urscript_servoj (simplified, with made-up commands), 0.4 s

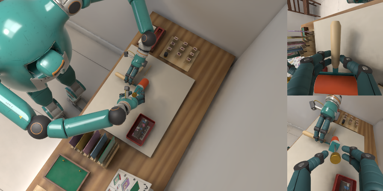R joints 86 14 -58 59 108 -66 11, 477 199 166, -21 69 -69, 80 53 29, 33, tips 0 -26 145, 12 25 147, -12 25 147. L joints 16 75 -19 111 112 -54 -61, 389 255 76, 19 -71 -68, -15 66 -74, 15, tips 0 17 145, 12 -15 146, -12 -14 146. Torso joints 482. Base. Camera 740 -150 1412, -17 28 -94, 72 69 7
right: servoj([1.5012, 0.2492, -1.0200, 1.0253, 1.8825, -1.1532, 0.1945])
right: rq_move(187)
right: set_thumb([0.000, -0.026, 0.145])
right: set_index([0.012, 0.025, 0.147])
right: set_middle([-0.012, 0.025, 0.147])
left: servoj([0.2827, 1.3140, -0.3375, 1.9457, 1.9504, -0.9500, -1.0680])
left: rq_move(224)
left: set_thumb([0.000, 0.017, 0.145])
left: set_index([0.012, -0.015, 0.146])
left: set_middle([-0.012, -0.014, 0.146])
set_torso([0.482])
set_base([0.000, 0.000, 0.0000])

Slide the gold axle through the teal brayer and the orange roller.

right: servoj([1.5116, 0.2865, -1.0004, 1.0441, 1.8984, -1.1916, 0.2023])
right: rq_move(190)
right: set_thumb([0.000, -0.025, 0.145])
right: set_index([0.012, 0.024, 0.147])
right: set_middle([-0.012, 0.024, 0.147])
left: servoj([0.2796, 1.3152, -0.3350, 1.9471, 1.9511, -0.9476, -1.0707])
left: rq_move(254)
left: set_thumb([0.000, -0.012, 0.130])
left: set_index([0.012, 0.007, 0.136])
left: set_middle([-0.012, 0.006, 0.137])
